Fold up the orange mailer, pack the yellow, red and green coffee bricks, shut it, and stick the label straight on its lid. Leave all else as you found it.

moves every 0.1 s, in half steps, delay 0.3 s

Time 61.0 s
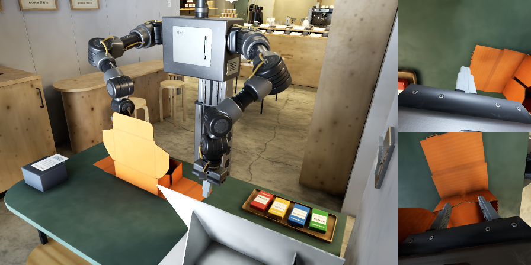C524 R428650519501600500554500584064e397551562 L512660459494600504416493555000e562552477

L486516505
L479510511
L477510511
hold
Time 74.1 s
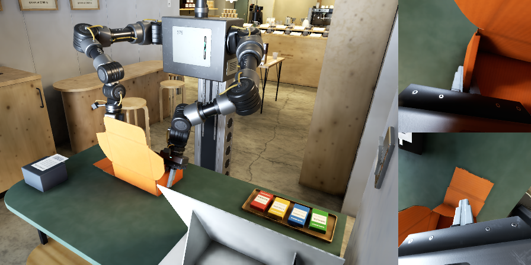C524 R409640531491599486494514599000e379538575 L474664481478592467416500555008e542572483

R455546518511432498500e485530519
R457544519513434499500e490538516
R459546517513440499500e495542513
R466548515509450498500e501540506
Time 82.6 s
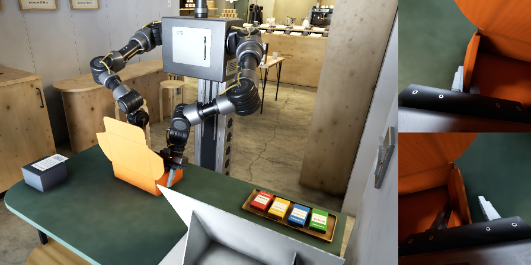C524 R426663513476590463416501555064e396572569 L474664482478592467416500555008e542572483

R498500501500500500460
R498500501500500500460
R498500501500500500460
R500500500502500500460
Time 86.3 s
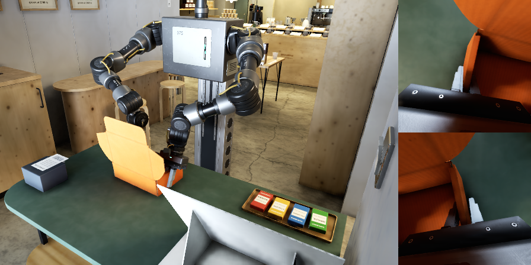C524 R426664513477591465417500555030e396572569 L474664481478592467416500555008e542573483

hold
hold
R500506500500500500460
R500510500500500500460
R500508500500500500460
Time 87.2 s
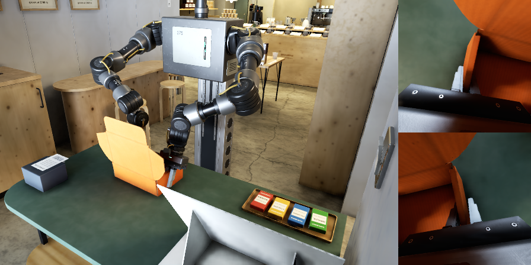C524 R426663513476590464416500555012e396572569 L474664481479592467416500555008e542572483

hold
R500502500500500502509
R500504500498500501500
R498506500497500503500
R498510500495500503500
R498512500495500503509
R498514500
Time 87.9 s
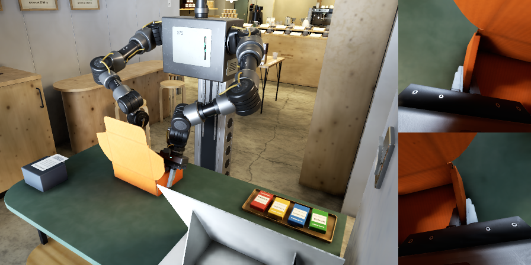C524 R426663513476590464416500555009e396572569 L474664481479592467416500555008e542572483

R498516500
R498516500
R498518500
R498520500
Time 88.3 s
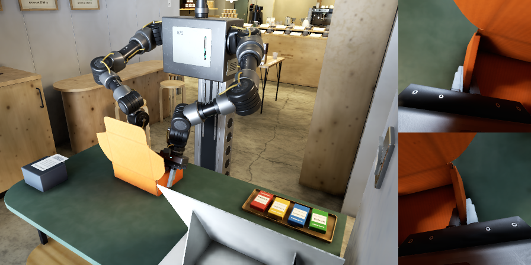C524 R426663512476590463416500555010e396572569 L474664482479592467416500555008e542573483

R498522500497500503509
R498522500
R497522497
R497524497
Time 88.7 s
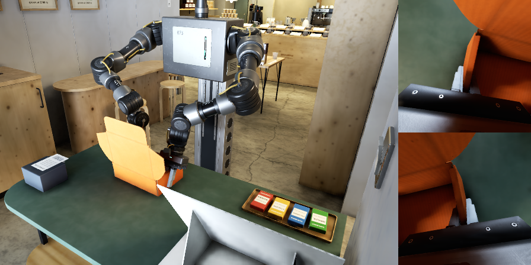C524 R426664513476590463416500555010e396572569 L474664482479592467416500555008e542573483

R497524497
hold
hold
hold
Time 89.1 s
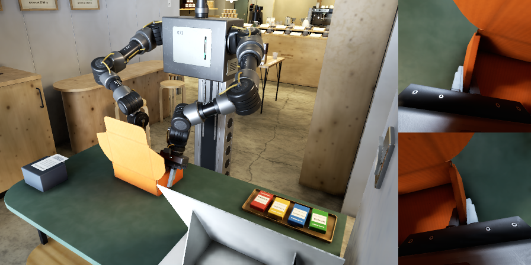C524 R426664513477591464416500555010e396573569 L474664482479592467416500554008e542573483

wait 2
R497520497 L497500497498502501509
R497518497 L497500495495502503500
R497514497493500504500 L497500495495502505500
R497510497495500503500 L497500493492500506500
R497508497 L497502493490500506500
R497504497 L497502493490500506509
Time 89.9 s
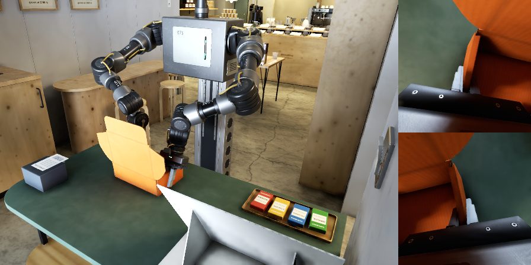C524 R426664513477591465416500555010e397573569 L474664482479592467416500555008e542573483

R497502497498500501500 L497506493490500506500
L499510494
hold
R499504498 L501514496
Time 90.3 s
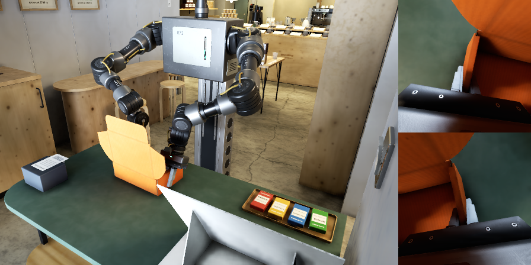C524 R426664513477591465416500555010e396573569 L474663481477590464416500555009e543573483

L501516496
L501518496
L501520496
L501520496495500503509
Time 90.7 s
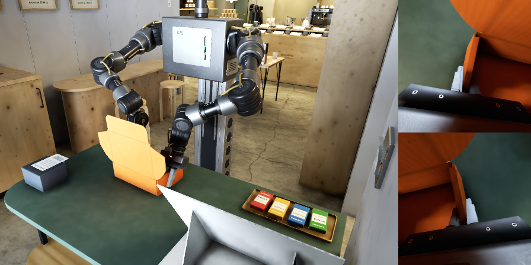C524 R426664513477591465416500555010e396572569 L474664481476590463416500555009e543573483

L501522496
L501524496
L501524496
L501524496
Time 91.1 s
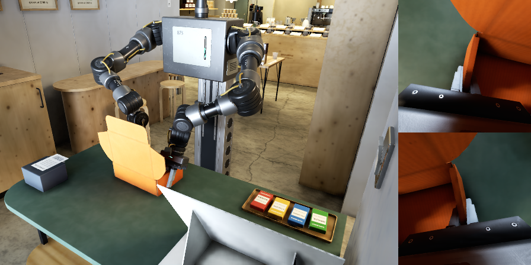C524 R426664513477591465417500555010e396572569 L474664481476590463416500555010e544573484

L501524496493500503500
hold
hold
hold
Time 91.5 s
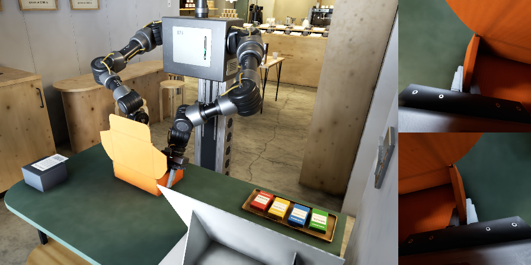C524 R426664513477591465417500555010e396572569 L474664481476590464416500555010e543573484

R499502498500500500500 L499502498500500500500
hold
hold
R500502498
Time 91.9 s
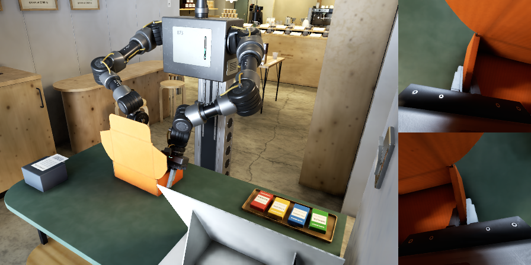C524 R426664513477591465417500555010e396573569 L474664481477590464416500555010e543574484

R500500500500500500500 L500500500500500500500
hold
R500500500
hold
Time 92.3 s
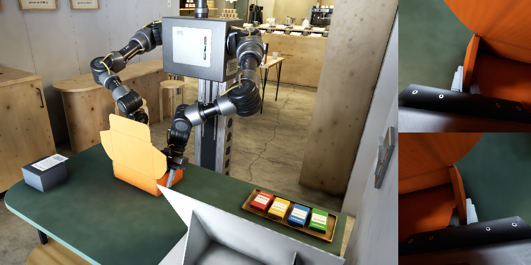C524 R426664513477591465417500555010e396572569 L474664481477591465416500555010e543573483

hold
R500500500500500500520 L500500500500500500540
L500500500500500500540
L500500500500500500540
L500502502500500500538
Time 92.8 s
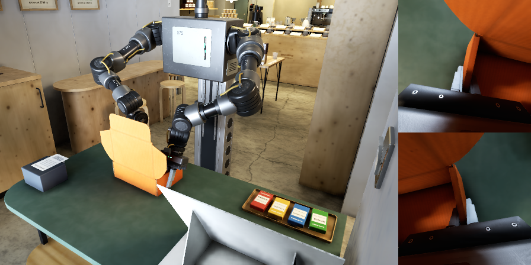C524 R426664513477591465417500555010e396572569 L474664481477591465417500555010e543573483

hold
hold
hold
L500500500
